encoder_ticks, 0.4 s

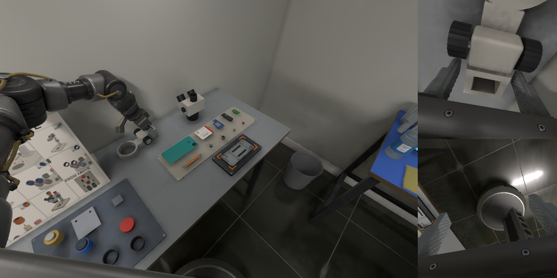R joints 159 51 -138 120 -83 38 -166, 391 -410 1170, 0 0 -100, -77 -64 0, 110. L joints 88 38 -111 68 -54 8 88, 657 358 842, 21 -15 -97, 58 82 0, 72. Torso joints 732. Base. Head 7 48. Camera 128 9 1425, 66 8 -75, 12 -99 0
3855,2631,480,3417,1107,2480,160,110,3055,2481,782,2824,1438,2136,3055,72,732,0,0,2048,2126,2600

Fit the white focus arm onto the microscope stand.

3855,2631,480,3417,1107,2480,160,110,3054,2481,782,2823,1438,2136,3054,35,732,0,0,2048,2126,2600
